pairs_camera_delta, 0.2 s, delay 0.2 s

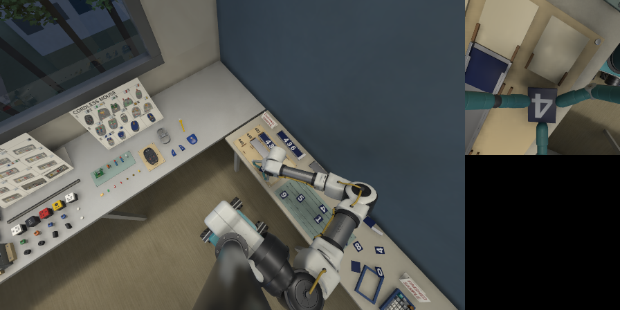R 186 97 1181, -10 32 94, -81 52 -26, 35, tips 0 -24 167, 21 13 167, -20 11 167. Base. Camera 1145, 0 -36 -93

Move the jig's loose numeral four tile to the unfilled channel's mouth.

position x=+39 y=-2 z=-1 rotation rx=-3.5 ry=+15.4 rz=+33.9 grip=-15 thumb thumb_x=+0 thumb_y=+3 thumb_z=-1 index index_x=-4 index_y=-4 index_z=-2 middle middle_x=+4 middle_y=-1 middle_z=-2 | base forward=+0 left=+0 turn_left=+0.0
